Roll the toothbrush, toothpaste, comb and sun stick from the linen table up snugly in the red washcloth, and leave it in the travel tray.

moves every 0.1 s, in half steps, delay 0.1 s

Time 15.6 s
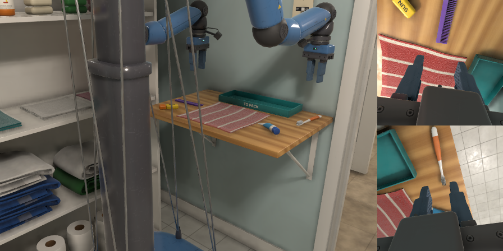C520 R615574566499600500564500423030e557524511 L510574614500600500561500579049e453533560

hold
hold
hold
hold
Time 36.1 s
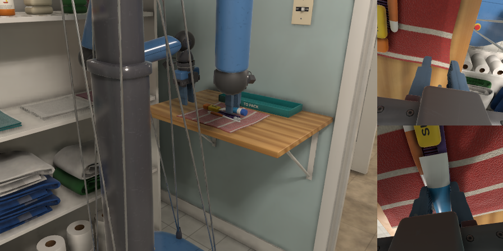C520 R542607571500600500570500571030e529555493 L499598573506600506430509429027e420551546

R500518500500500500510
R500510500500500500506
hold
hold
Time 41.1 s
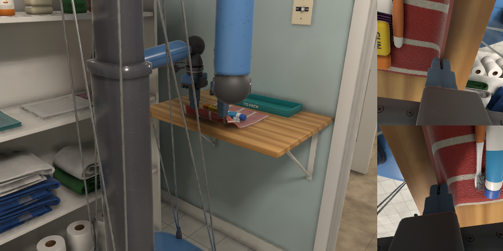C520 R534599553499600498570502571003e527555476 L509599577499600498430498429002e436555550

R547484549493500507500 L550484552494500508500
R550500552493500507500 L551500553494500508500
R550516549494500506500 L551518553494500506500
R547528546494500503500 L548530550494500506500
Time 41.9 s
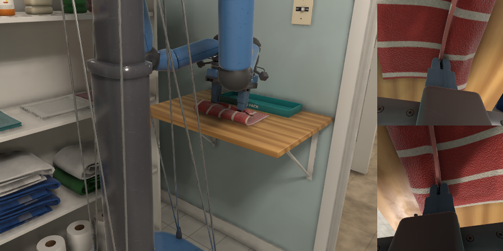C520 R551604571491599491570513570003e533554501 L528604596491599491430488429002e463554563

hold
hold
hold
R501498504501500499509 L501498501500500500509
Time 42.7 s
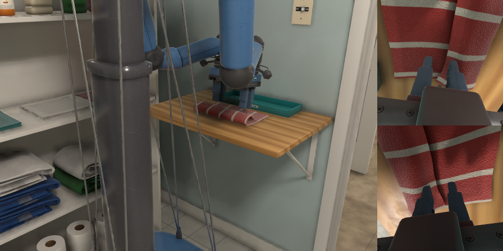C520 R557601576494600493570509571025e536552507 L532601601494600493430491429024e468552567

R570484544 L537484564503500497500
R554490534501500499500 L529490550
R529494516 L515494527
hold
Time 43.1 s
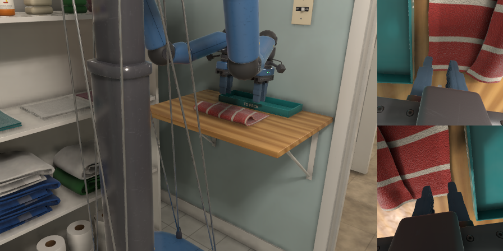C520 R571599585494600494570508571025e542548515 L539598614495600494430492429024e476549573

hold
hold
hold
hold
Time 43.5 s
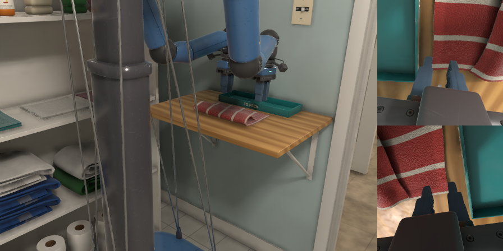C520 R571598584495600495570507571025e542548515 L539598614495600495430493429024e476549573

L501502501
hold
hold
hold
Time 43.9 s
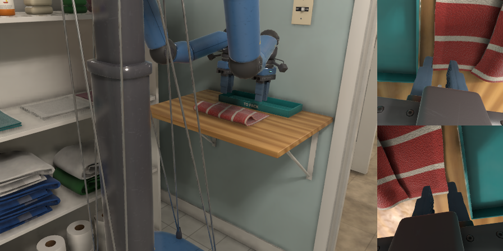C520 R571598585495600495570508571025e542548515 L539598614495600495430493429024e476549573

R494514508 L509514495
R488530517 L517528489499498501500
R487534515499500501500 L517534489
R491534511 L514534492
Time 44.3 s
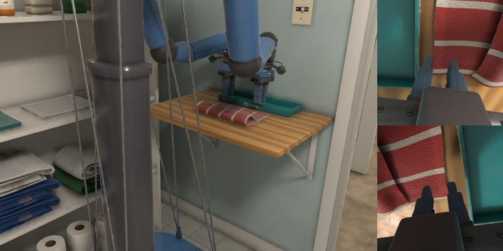C520 R569603587495600494570508571025e542548517 L542602612494600494430492429024e478548573

R494530506 L507532496
R497528503 L501528499500500500500
R499526501 L499526499
R500524500 L499524499
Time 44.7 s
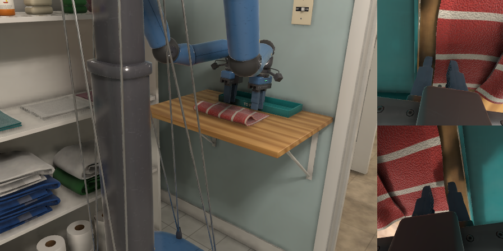C520 R568610588494600494570509571025e542547518 L543609612494600494430492429024e478548574

R500514500 L500516500
R500504500
hold
R500500497500500500475 L500500500500500500475
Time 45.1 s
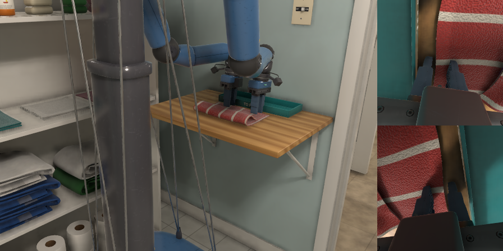C520 R568612588494600494570509571025e542547518 L543612612494600494430492429025e478548574

hold
hold
hold
R500502500
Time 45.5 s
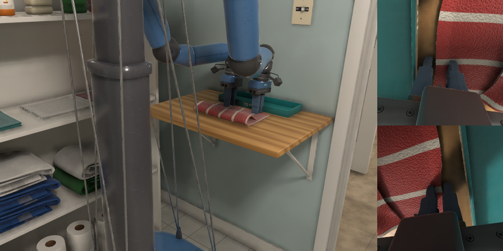C520 R568612588494600494570508571004e542547518 L543612612494600494430491429019e479548574

hold
hold
hold
hold
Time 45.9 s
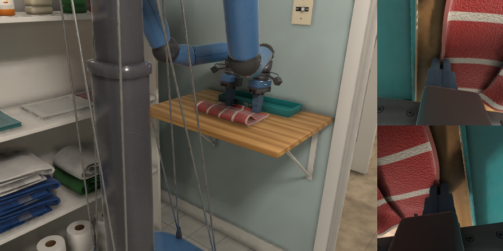C520 R568612588494600494570508571003e542547518 L543612611494600494430492429003e479548574

hold
R494482494503500497500 L494482494503500497500
R488458487506500494500 L488458487506500494500
R481444480506500492500 L482442481507500493500
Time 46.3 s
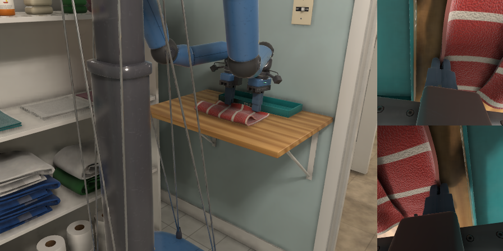C520 R567607587496600496570505571003e540549514 L542607610496600496430495428003e475550571

R474434473507500490500 L476434475509500492500
R467438465509500492500 L468440467509500492500
R460450458509500492500 L461450460509500492500
R454460455509500492500 L457460455509500492500
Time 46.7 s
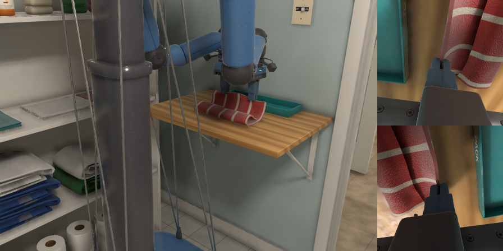C520 R560594579503600503570496571003e534553503 L535594603503600503430505428003e465553564

R451470452509500492500 L454468452507500493500
R450484448509500492500 L452482450509500492500
R449498447510500490500 L450498448510500490500
R449514449510500490500 L452516450510500490500
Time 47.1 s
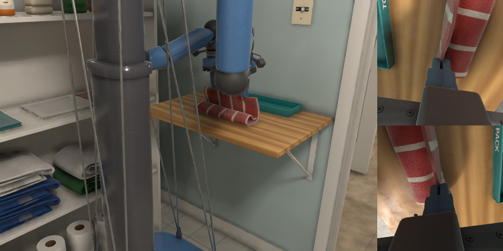C520 R548590568510599510570486570002e528556487 L524590592510599511431514429003e449556555

R453528451510500490500 L456530454510502490500
R461546460510500490500 L464546462512500489500
R469558471510500490500 L474558473512500489500
R485560484509500492500 L486560486509500492500
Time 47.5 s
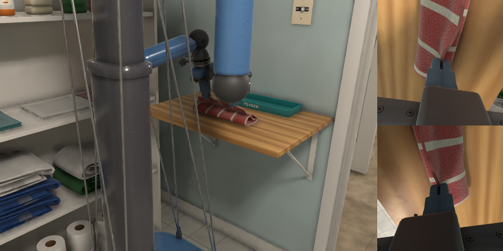C520 R539601559519597518568474569002e527555470 L516601583518596520433527431003e430554549

R497552497507498493513 L497552497504500493513
R501532501 L501530501
hold
hold
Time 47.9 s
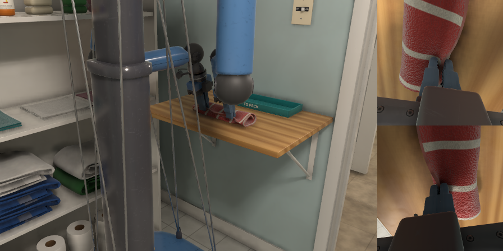C520 R539607559521596520567471568010e528554467 L516607583521596521433529432016e427553548

hold
hold
R500496500500500500506 L500498500500500500506
R497482497497500503500 L497484497497500503500
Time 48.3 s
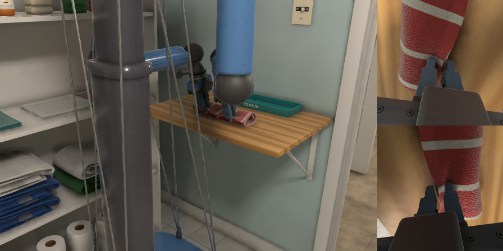C520 R539607559521596521567471568021e528554467 L516607583521596521433529432022e427553548

R496468493493500507523 L493468496493500507522
R507464493488500511500 L491462505488500511500
R520466495486500514536 L493466518486500514536
R534474498483502517500 L495474532484500518500
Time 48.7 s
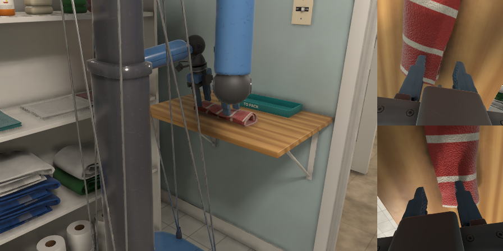C520 R541599557513598513569482570058e526555471 L514599585514598513431519430058e432554549

R542482501483502517535 L498482541484500518536
R544486502484500515500 L499486542484500515500
R537488501487500512500 L498488535487500512500
R520492500493500507500 L498492518493500507500
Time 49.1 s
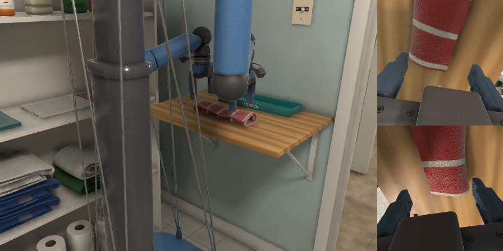C520 R550596557501600501570498571093e527556482 L514596593502600501430502429094e445556553

L498496504
hold
hold
R500500500
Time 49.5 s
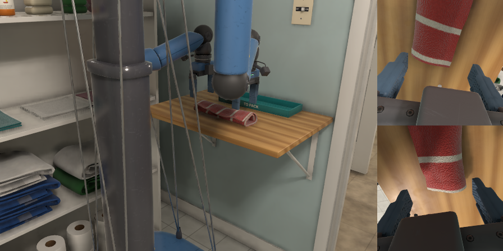C520 R550595557500600500570500571093e528556483 L513595594501600500430501429094e446556554

hold
R503512506 L506512503499500501500
R503530514499502501500 L514532506500502503500
R503540514 L518542507
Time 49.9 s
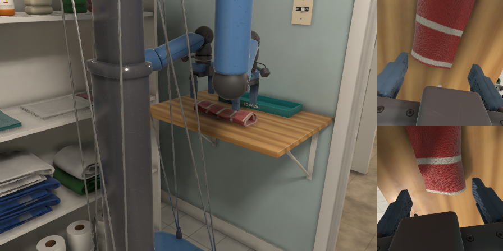C520 R551599559500600500571500571093e528556484 L515599595500600500430500429094e448556555

R503542511 L514542506500502500500
R501538507 L508538503
R500534503 L503534500
R500532500 L500532500
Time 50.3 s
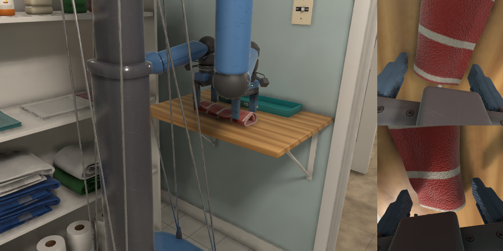C520 R551608560500600499571501571093e528556485 L517608596500600500429500430094e449556555

R500532500 L499532499
R500524500 L499526499
R500510500
hold
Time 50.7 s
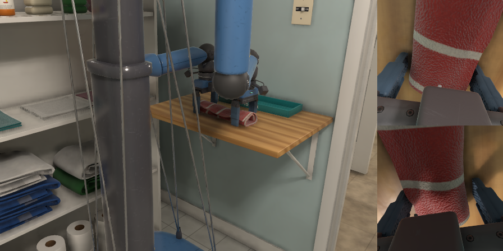C520 R551613560500600499571500571093e528556484 L517613595500600500429500430094e448556555

R499500499
R499500499500500500496 L500500500500500500496
hold
hold
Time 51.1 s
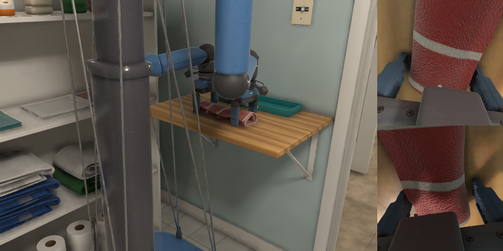C520 R551613560500600499571500571089e528556484 L517613595500600500429500430094e448556555

R500498500500500500496
R500498500500500500496 L500498500500500500496
R500500500500500500496
R500500500500500500496 L500500500500500500496
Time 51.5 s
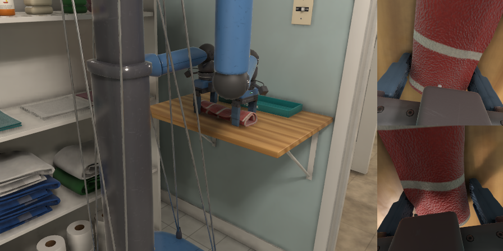C520 R551613560500600499571501571083e528556484 L517613595500600500429500430086e448556555

R500500500500500500496
R500500500500500500496 L500500500500500500496
R500500500500500500496
R500498500500500500496 L500498500500500500496
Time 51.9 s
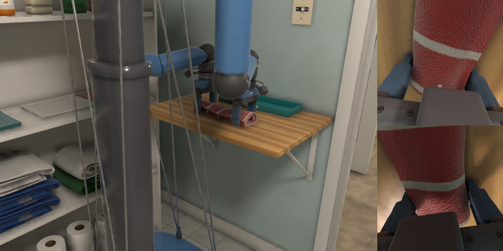C520 R551613560500600499571501571075e528556484 L517613595500600500429500430078e448556555

R500498500500500500496
R500500500500500500496 L500500500500500500496
R500500500500500500496
R500500500500500500496 L500500500500500500496
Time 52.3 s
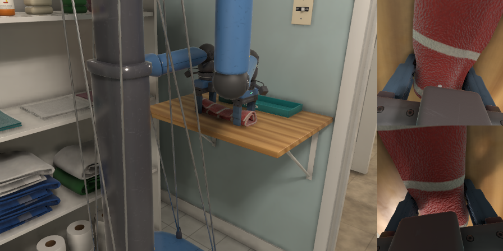C520 R551613560500600499571501571067e528556484 L517613596500600500429500430070e448556555

R500500500500500500496
R500500500500500500496 L500500500500500500496
R500498500500500500496
R500498500500500500496 L500498500500500500496
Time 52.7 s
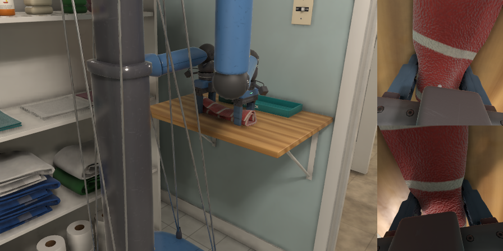C520 R551613560500600499571501571059e528556484 L517613596500600500429500430062e448556555

R500500500500500500496
R500500500500500500496 L499500499500500500496
R500500500500500500496
L500500500500500500496
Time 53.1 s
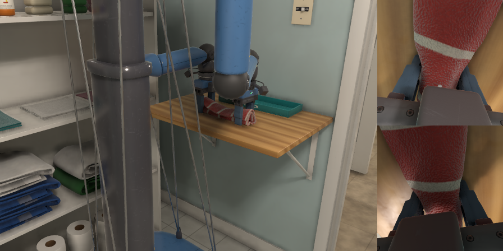C520 R551613560500600499571501571052e528556484 L517613595500600500429500430050e448556555

R500500500500500500496
L500500500500500500496
R499500499500500500496
L500500500500500500496
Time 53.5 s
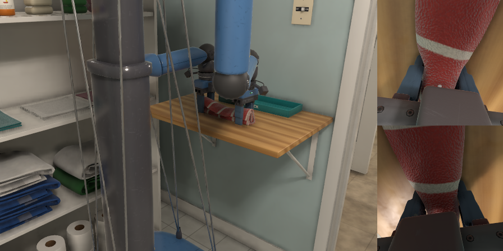C520 R551613560500600499571501571044e528556484 L517613595500600500429500430046e448556555

R500500500500500500496
L500500500500500500496
R500498500500500500496
L500500500500500500496
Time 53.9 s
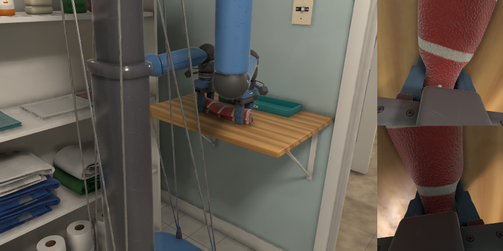C520 R551613560500600499571501571039e528556484 L517613595500600500429500430041e448556555

R501500499500500500496
L499500501500500500496
R500500500
hold
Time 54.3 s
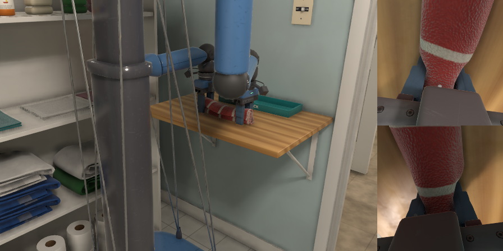C520 R551613560500600499571501571037e528556484 L517613595500600500429500430040e448556555

R500500500500500500496
L500500500
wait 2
R500480500 L500480500
R501460501 L501460501
R510452507501500499500 L507454507
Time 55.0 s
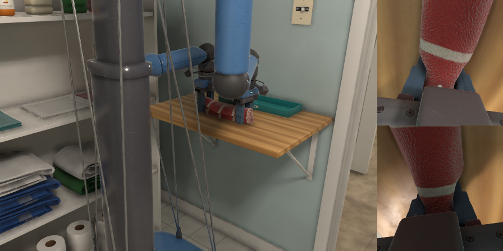C520 R551610560500600500571501571037e528556485 L517610595500600500429500430039e448556555

R519450517503500497500 L515454516501500499496
R537454536504500496500 L535456533503498497500
R556462552504498496500 L553462549504498496500
R565472562506498494500 L562470559506498494500
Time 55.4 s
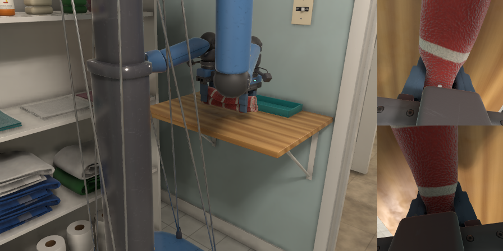C520 R557599566502600502571497571036e531555493 L523600601502600502429502429039e456555560

R568480565504498493500 L565478562506496494500
R568486565503496494500 L565486562506496494500
R567494564503496497500 L564494561506496497500
R567498564504498499500 L564498564
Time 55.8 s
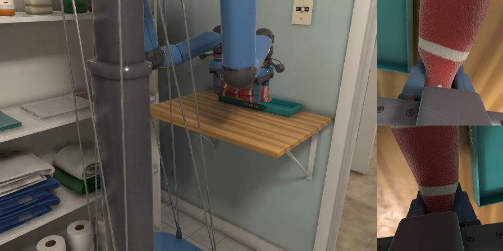C520 R573596581505600505568493573036e539551508 L537596615505600506431507428039e470551570

R565502565506498497500 L565500562503498497500
R565506562503496497500 L561506558502496496500
R560512556 L556512552503496497500
R546518545 L543518542
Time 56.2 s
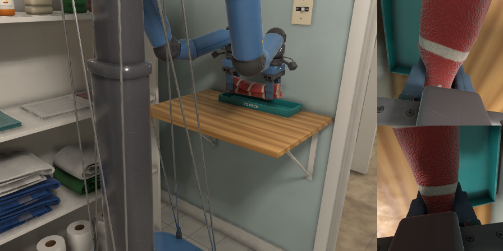C520 R587597595506600507567491574036e548544522 L551597628506600507433509426039e484544580

R529522530503500497500 L531522529
R514514514 L514514514
hold
hold
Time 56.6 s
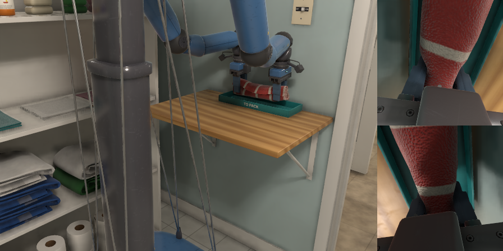C520 R593601601507599507566490574036e551541526 L557601634506600508434510426039e488541583

hold
R499500499
hold
hold
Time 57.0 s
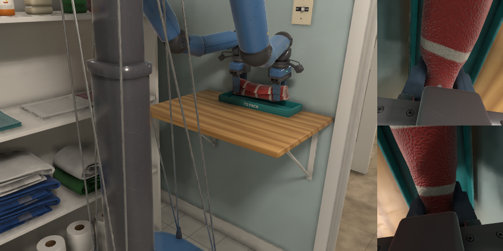C520 R593601600507599508566489574036e551541526 L557601633506599508434510426039e488541583

R499500499
R499500499
hold
hold
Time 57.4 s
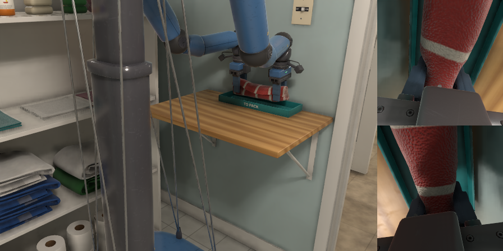C520 R593601600507599508566489574036e551541526 L557601633506599508434510426039e488541583

R500510500 L499512499
R500522500500498500500 L499524499500498500500
R499528499 L497528497
R499528499500498500500 L497526497500498500500
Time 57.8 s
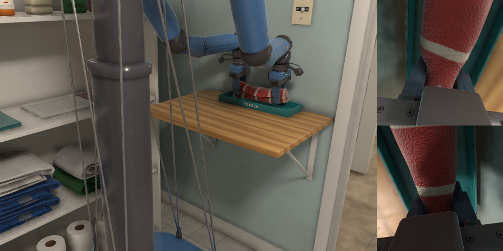C520 R593606600507599507566490575036e551541526 L556606633506600508434510425039e488541583

R500528497 L496526496
R501524499500498500500 L497524497501498499500
R500514500 L497514497
L499504499500498500500
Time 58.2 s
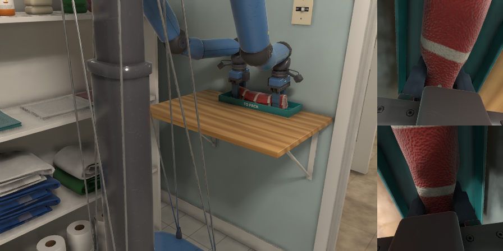C520 R593611600507599507565490576036e551541526 L556610633506599508435511425039e487542582

hold
hold
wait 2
L500498500
hold
